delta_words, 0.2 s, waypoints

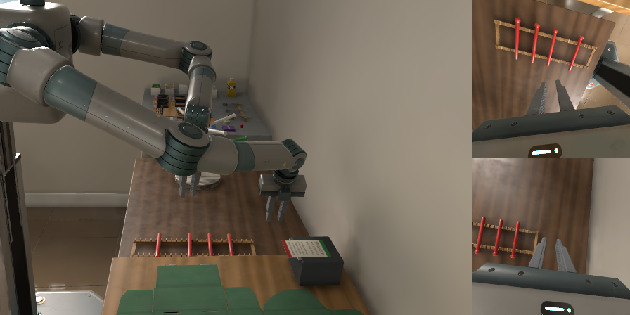R 171 680 1201, -3 94 34, 100 0 10, 25. L -103 633 1239, -8 99 14, -89 -1 -46, 25. Base. Camera 803, 3 38 93, 100 -8 0

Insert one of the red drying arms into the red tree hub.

R right 0 tipaway 0 L right 17 down 37 near 52 tipaway 1 cw 16 B500500500
